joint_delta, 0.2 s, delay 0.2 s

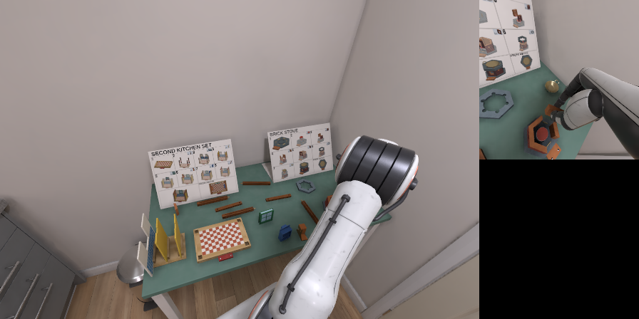R joints 70 32 94 17 20 -15, 367 -650 125, 20 5 -98, 27 -96 0, 0, tips 21 50 177, 23 77 178, 9 64 89, -15 61 80, -31 60 72. Torso joints 517. Base. Camera 17 114 797, 71 -36 -61, -45 -89 0

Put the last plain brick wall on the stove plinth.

R498503508516480499500t503515496i502484495m500500500r501500499l501499500 B500500500
